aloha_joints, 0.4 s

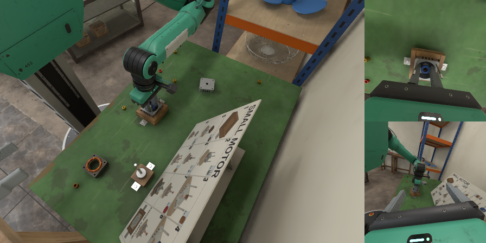R joints -16 52 21 129 -45 65 -88, 384 -259 278, 14 99 -7, 90 -10 42, 110. L joints 58 34 -82 125 -118 96 87, 397 88 39, 0 0 -100, 0 -100 0, 25. Torso joints 638. Base. Camera 706 -185 617, -27 42 -87, 84 54 0
[1.005, 0.590, -1.429, 2.179, -2.058, 1.681, 1.525, 0.23, -0.281, 0.914, 0.362, 2.253, -0.785, 1.130, -1.538, 1.00, 0.638, 0.000, 0.000, 0.000]

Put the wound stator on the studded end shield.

[1.016, 0.589, -1.418, 2.188, -2.042, 1.694, 1.530, 0.23, -0.281, 0.914, 0.362, 2.253, -0.785, 1.131, -1.539, 1.00, 0.638, 0.000, 0.000, 0.000]
